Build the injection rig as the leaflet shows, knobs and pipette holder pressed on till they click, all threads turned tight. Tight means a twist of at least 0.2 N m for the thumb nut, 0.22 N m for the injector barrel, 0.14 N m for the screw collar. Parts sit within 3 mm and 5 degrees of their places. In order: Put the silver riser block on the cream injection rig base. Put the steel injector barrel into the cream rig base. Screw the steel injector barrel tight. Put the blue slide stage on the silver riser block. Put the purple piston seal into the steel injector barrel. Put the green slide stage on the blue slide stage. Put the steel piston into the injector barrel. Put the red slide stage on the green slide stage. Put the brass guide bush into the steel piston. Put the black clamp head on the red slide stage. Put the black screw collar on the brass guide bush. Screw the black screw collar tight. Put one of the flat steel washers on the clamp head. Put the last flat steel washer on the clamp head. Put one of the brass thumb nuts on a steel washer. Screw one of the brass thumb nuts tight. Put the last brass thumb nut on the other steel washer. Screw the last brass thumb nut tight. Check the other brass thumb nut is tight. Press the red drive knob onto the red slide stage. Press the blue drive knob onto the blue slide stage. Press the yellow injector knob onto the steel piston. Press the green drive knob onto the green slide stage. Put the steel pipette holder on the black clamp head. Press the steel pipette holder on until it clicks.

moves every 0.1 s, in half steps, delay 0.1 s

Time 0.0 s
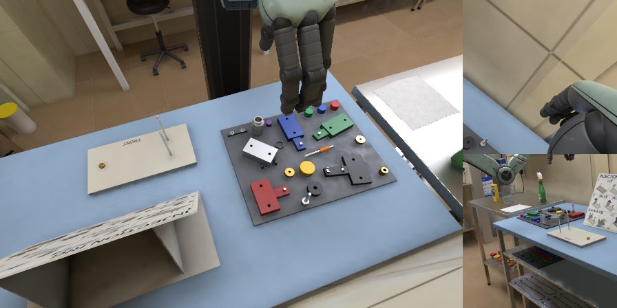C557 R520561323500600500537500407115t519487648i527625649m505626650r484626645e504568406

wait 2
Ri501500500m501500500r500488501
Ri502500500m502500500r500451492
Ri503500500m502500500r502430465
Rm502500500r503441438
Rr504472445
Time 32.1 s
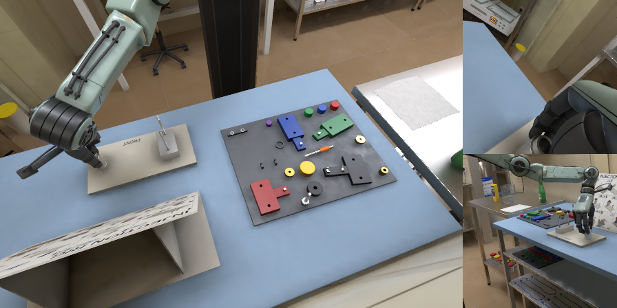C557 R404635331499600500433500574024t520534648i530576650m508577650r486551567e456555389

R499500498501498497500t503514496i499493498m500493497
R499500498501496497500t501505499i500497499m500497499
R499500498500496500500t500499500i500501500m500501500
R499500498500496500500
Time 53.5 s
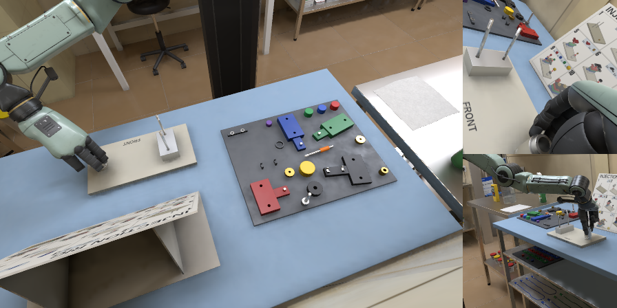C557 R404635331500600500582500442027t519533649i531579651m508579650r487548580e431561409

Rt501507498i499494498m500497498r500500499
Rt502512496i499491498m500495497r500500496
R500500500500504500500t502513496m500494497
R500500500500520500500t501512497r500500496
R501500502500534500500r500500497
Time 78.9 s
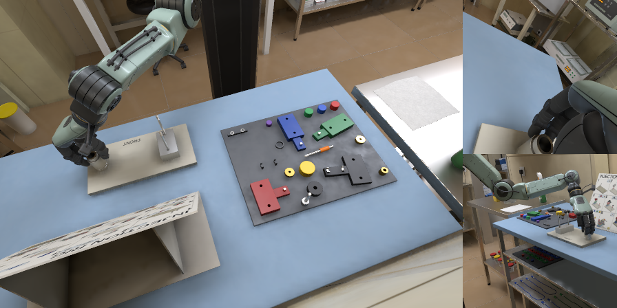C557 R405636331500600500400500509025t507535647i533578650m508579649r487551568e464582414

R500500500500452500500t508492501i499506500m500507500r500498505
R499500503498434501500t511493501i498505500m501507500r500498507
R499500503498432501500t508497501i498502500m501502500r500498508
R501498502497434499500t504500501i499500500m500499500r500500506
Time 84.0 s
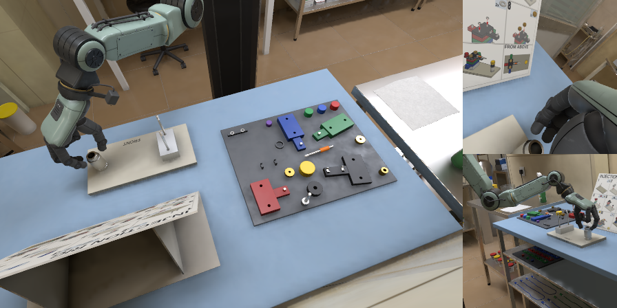C557 R405627331500600500430500428046t519524648i531589650m508589650r487548579e462591430

R526436506500470500500t500491500i500508500m500509500
R541446509502464499500
R555456512501462497500
R564464512501462497500
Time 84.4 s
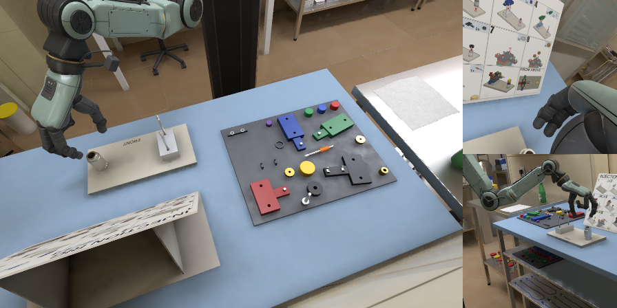C557 R414614333500600500451499413063t519515648i531597650m508598650r487548579e463591431

R567474515502462499500
R569482515501462497500
R571486514501462497500
R573488513499462498500
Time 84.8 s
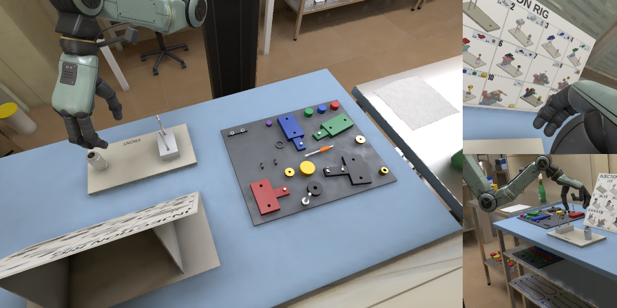C557 R429609336499600500478500402063t519515648i531597650m508598650r487548579e466593434

R573492515501462497500
R573496515502464499500
R573498515502462499500
R573500515501462497500
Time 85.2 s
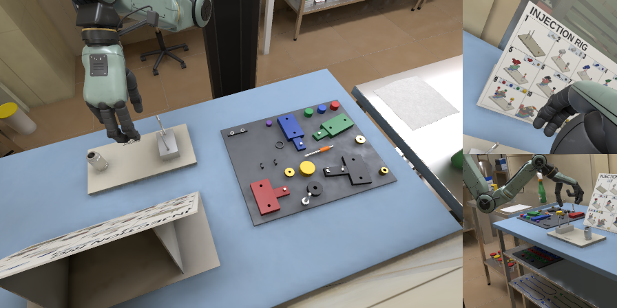C557 R445607340499600500507500400063t519515648i531597650m508598650r487548579e469595436

R573502515501462497500
R573504515501462497500
R573504515501462497500
R573504515501462497500
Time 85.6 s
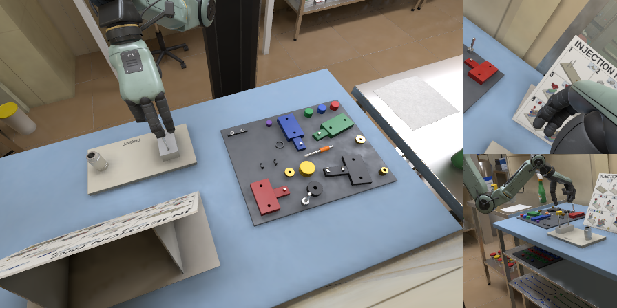C557 R461608343499600500535500406063t519515648i531597650m508598650r487548579e472596438

R573506515501464497500
R573508515501464497500
R573510515500462500500
R571510514500462500500
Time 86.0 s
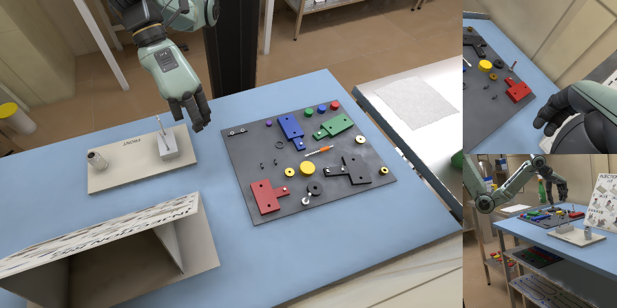C557 R477609346499600499560500420063t519515648i531597650m508598650r487548579e475596438

R571510514501462497500
R571510514501464497500
R573512513501464497500
R571512514501462497500
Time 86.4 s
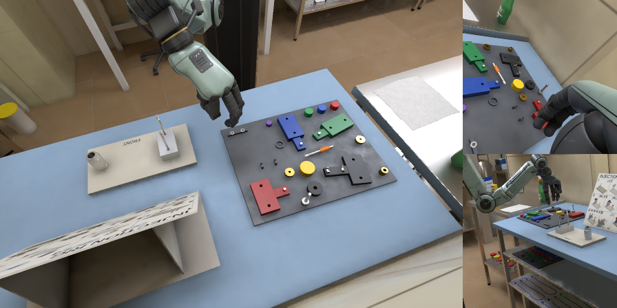C557 R494612349500600500580500441063t519515648i531597650m508598650r487548579e479596437

R571512514500462500500
R571514514500464500500
R569516515501464497500
R569518515501464497500
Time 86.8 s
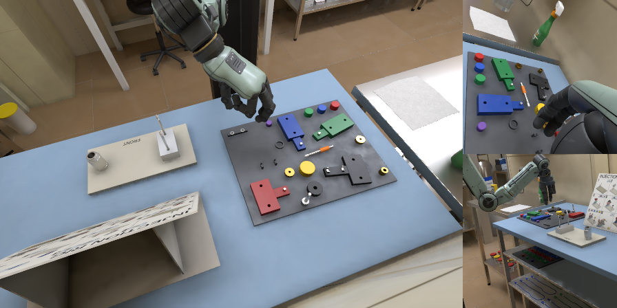C557 R509615353500600500594500466063t519515648i531597650m508598650r487548579e483595435

R569518515500464500500
R569518515499462498500
R568522513499462498500
R568524513500464500500
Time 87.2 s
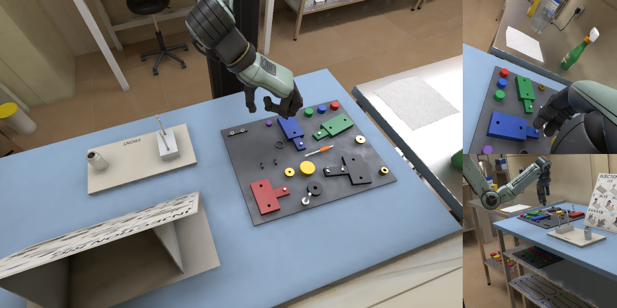C557 R525619356500600500600500495063t519515648i531597650m508598650r487548579e488594432

R566526514502464499500
R562530513501464497500
R552536511499468498500
R540538507499472498500
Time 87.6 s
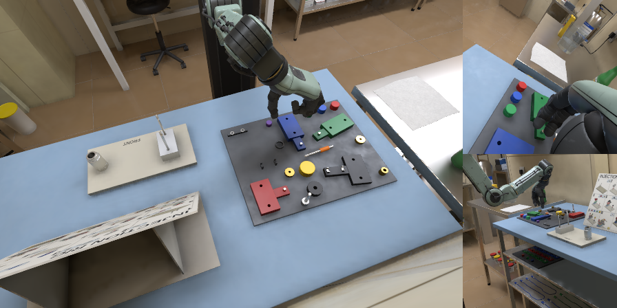C557 R539626358500600500597500522063t519515648i531597650m508598650r487548579e493592428

R521524504499482498500
R505506502
hold
hold
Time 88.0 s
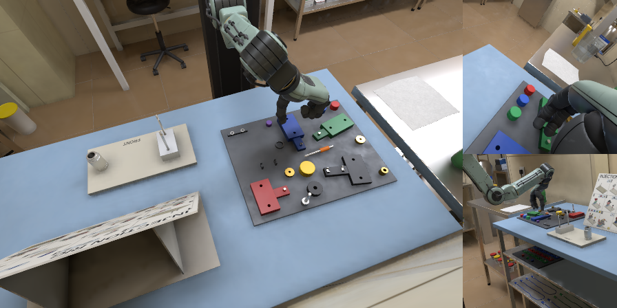C557 R541630359500600500595500530063t519515648i531597650m508598650r487548579e495591427

hold
hold
R501500497
hold
R499498498
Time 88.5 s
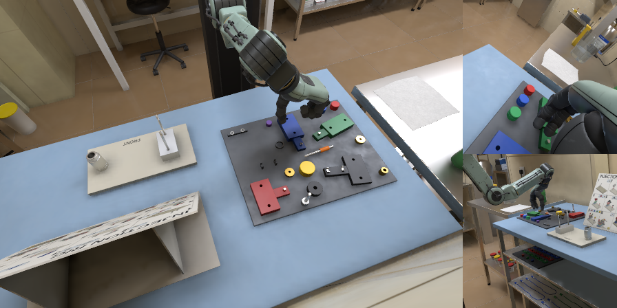C557 R542630359500600500595500530063t519515648i531597650m508598650r487548579e495591426

hold
hold
hold
R500526500
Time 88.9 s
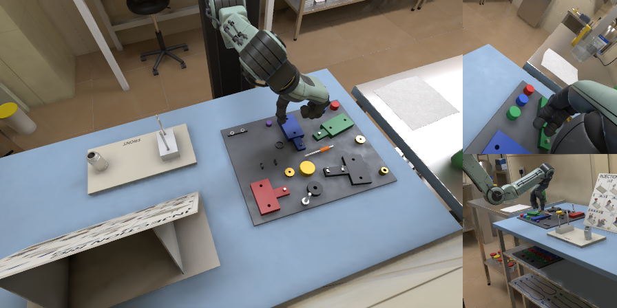C557 R541629359500600500595500530063t519515648i531597650m508598650r487548579e495591426

R500550500
R500554500501500502500
R500548500
R500540500
